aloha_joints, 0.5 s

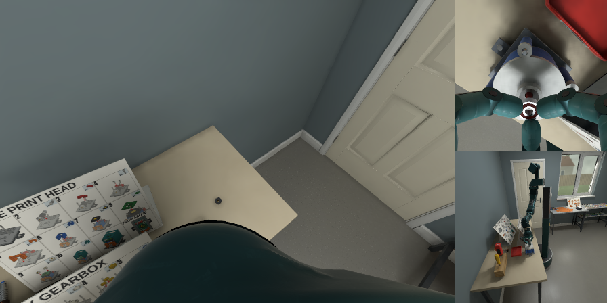R joints -96 52 43 21 -61 148, -15 605 109, -1 -2 -100, 55 -83 1, 16, tips 0 -18 136, 13 7 136, -14 8 137. Torso joints 752. Base. Camera 100 -16 785, 55 -13 -82, -23 -97 0
[-1.667, 0.905, 0.751, 0.363, -1.067, 2.584, 0.11, 0.000, -0.018, 0.136, 0.013, 0.007, 0.136, -0.014, 0.008, 0.137, 0.752, 0.000, 0.000, 0.000]

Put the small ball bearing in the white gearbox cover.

[-1.669, 0.912, 0.701, 0.367, -1.026, 2.568, 0.00, 0.000, -0.015, 0.135, 0.011, 0.003, 0.134, -0.011, 0.004, 0.134, 0.752, 0.000, 0.000, 0.000]
